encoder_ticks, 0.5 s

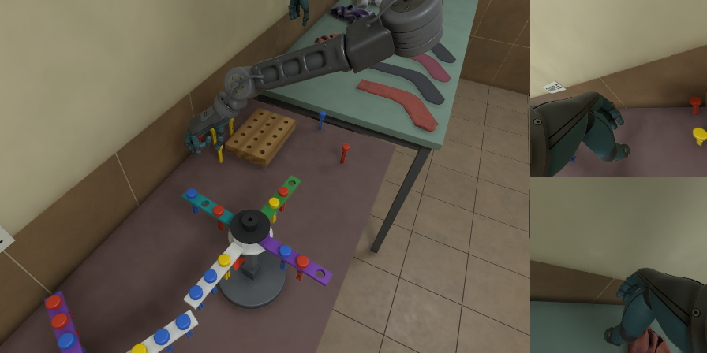R joints -30 12 -28 135 -41 -97 78, 282 -210 248, 0 0 -100, 57 -82 0, 60, tips 15 9 124, 21 84 125, 4 84 125, -12 85 122. L joints 27 66 -53 81 43 -32 44, 540 504 193, 0 -1 -100, -98 -22 1, 35, tips 14 -22 124, 24 -72 125, 6 -72 126, -10 -40 66. Torso joints 572. Base. Camera 369 1155 797, 2 -67 -74, -100 -4 2
1711,2189,1734,3582,1586,944,2931,60,15,9,124,21,84,125,4,84,125,-12,85,122,2350,2794,1439,2970,2540,1678,2544,35,14,-22,124,24,-72,125,6,-72,126,-10,-40,66,572,0,0,2048

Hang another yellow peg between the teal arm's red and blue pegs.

1711,2189,1734,3582,1586,944,2930,60,15,9,124,21,84,125,4,85,125,-13,85,122,2302,2629,1457,2995,2227,1520,2852,35,15,-22,124,24,-72,125,6,-72,126,-10,-40,66,572,0,0,2048
